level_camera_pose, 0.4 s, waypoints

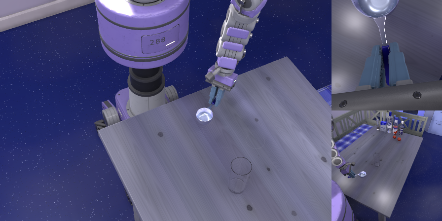R 175 1419 1093, -19 93 -32, -86 0 50, 13. Camera 2260, 0 80 60, 100 0 0
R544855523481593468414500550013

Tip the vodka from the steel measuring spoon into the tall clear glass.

R546838512491593463403499523000
